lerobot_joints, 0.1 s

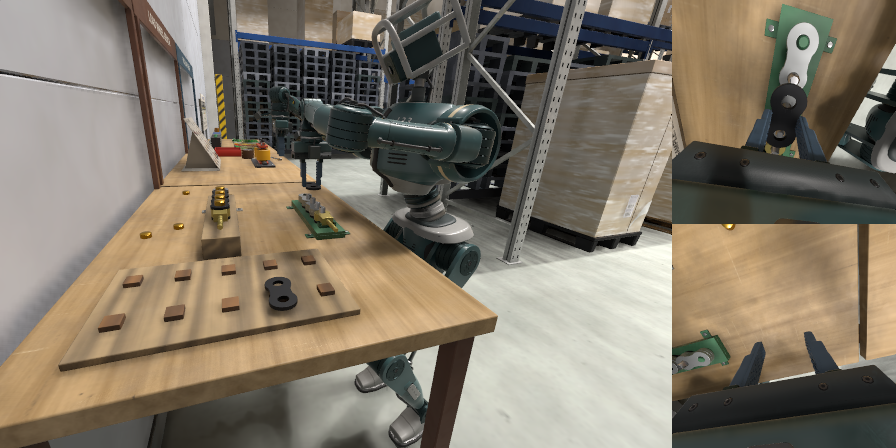R joints 130 96 -103 117 -81 115 34, 301 -451 164, 1 1 -100, -19 -98 -1, 55. L joints 95 -5 -82 96 -83 97 4, 312 -112 112, -1 1 -100, -99 14 1, 34. Torso joints 329. Base. Camera 674 741 307, -44 -83 -33, -89 46 4
{"right_j1.pos": 129.9, "right_j2.pos": 96.2, "right_j3.pos": -103.4, "right_j4.pos": 116.5, "right_j5.pos": -81.1, "right_j6.pos": 114.6, "right_j7.pos": 34.1, "right_grip.pos": 50, "left_j1.pos": 95.3, "left_j2.pos": -5.1, "left_j3.pos": -82.5, "left_j4.pos": 96.1, "left_j5.pos": -83.4, "left_j6.pos": 96.9, "left_j7.pos": 3.7, "left_grip.pos": 31, "t1.pos": 328.6, "forward.pos": 0.0, "left.pos": 0.0, "turn_left.pos": 0.0}

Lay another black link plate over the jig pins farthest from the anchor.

{"right_j1.pos": 129.9, "right_j2.pos": 96.2, "right_j3.pos": -103.4, "right_j4.pos": 116.5, "right_j5.pos": -81.1, "right_j6.pos": 114.6, "right_j7.pos": 34.2, "right_grip.pos": 50, "left_j1.pos": 94.5, "left_j2.pos": -9.1, "left_j3.pos": -83.9, "left_j4.pos": 93.4, "left_j5.pos": -84.8, "left_j6.pos": 95.3, "left_j7.pos": 4.8, "left_grip.pos": 0, "t1.pos": 328.6, "forward.pos": -0.1, "left.pos": -0.1, "turn_left.pos": 0.0}
